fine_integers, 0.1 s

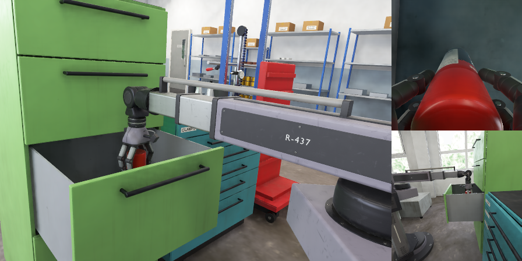R 551 -487 682, 0 0 -100, 50 86 0, 51, tips 19 -34 146, 18 34 146, -18 33 146, -18 -33 146. Camera 367 402 1047, -1 -97 -24, -100 0 7
55050,-48671,68229,8186,30328,9,5148,1872,-3352,14631,1842,3396,14649,-1842,3301,14637,-1842,-3320,14635

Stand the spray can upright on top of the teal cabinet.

55063,-48681,71099,8187,30325,8,3648,1848,-2207,14371,1842,1702,14273,-1842,1714,14248,-1842,-1649,14260
